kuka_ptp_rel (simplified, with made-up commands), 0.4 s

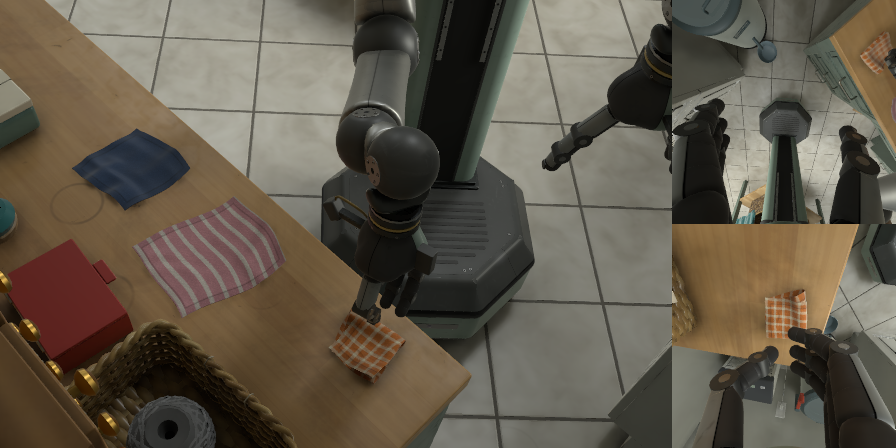R joints 34 -6 10 84 -33 -109 -120, 660 -211 906, 18 -1 -98, -81 57 -15, 12, tips 0 -16 145, 23 14 147, 0 14 147, -23 14 147. L joints 123 11 -119 89 -69 33 -104, 557 53 1080, 0 0 -100, 0 -100 0, 126, tips 0 76 145, 23 -74 147, 0 -74 147, -23 -74 147. Torso joints 757. Camera 1133 -310 1740, -58 4 -81, 0 100 5

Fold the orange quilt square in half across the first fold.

R: PTP_REL {A1 -8.39, A2 -4.36, A3 -1.21, A4 18.93, A5 -0.42, A6 -3.74, A7 -1.80}
R: GRIP(20.0)
R: SET_thumb({thumb_x 0.0, thumb_y -2.6, thumb_z 0.0})
R: SET_index({index_x 0.0, index_y 2.5, index_z 0.0})
R: SET_middle({middle_x 0.0, middle_y 2.5, middle_z 0.0})
R: SET_ring({ring_x 0.0, ring_y 3.0, ring_z 0.0})
L: PTP_REL {A1 -0.01, A2 -0.03, A3 -0.01, A4 -0.05, A5 -0.01, A6 0.02, A7 -0.02}
